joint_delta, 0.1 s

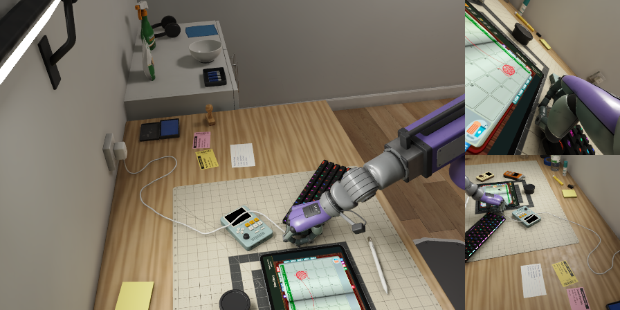R joints -61 74 26 -27 -34 32, 387 521 1, 15 4 -99, 71 69 13, 0, tips 17 40 103, 20 51 101, 7 33 77, -8 30 70, -18 31 62. Torso joints 566. Camera 56 1143 821, 52 -61 -60, -78 -62 -5

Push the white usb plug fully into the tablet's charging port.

Rt500502499i500498499m500500498r500500496l501500499
